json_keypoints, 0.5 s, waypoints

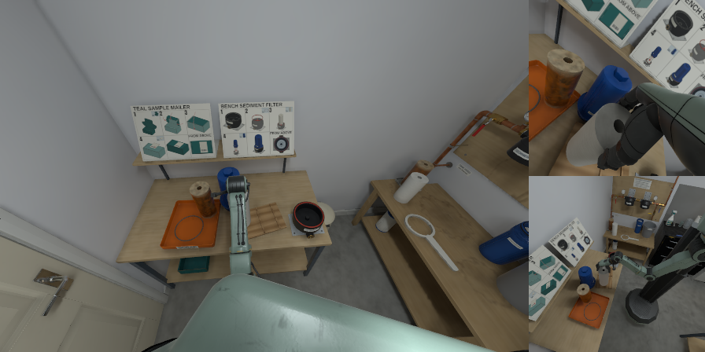R 332 -572 296, 0 0 -100, 39 -92 0, 104, tips 19 -3 148, 28 122 150, 5 120 149, -16 115 145. Base. Head -75 46. Camera 52 -78 1020, 19 -67 -72, -96 -27 0
{"arm": {"points": [331.6, -572.4, 416.1, 307.4, -515.3, 296.1, 356.4, -629.3, 296.2], "thumb": [19.2, -2.5, 148.4], "index": [27.6, 121.7, 150.1], "middle": [5.0, 119.5, 149.5], "ring": [-16.4, 114.6, 145.2]}, "base": [0.0, 0.0, 0.000], "head": [-1.301, 0.801]}

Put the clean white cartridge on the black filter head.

{"arm": {"points": [261.6, -593.9, 478.4, 246.6, -541.6, 358.3, 277.9, -646.5, 358.6], "thumb": [20.2, 43.4, 145.5], "index": [26.4, 96.2, 154.2], "middle": [5.3, 102.7, 149.4], "ring": [-16.3, 114.8, 145.1]}, "head": [-1.298, 0.802]}
